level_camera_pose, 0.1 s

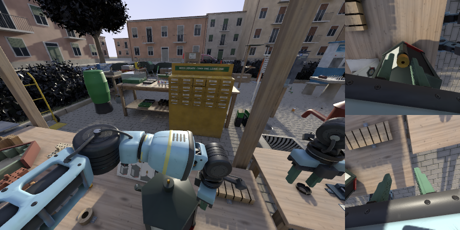R 447 392 249, 2 100 0, 98 -2 -21, 50. L 119 471 228, -1 100 0, -48 -1 -88, 36. Base. Camera 1435, 0 47 88, 100 0 0
R612598312502600500598498479050 L530618307499600500452499412036 B500500500

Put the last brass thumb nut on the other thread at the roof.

L530615307
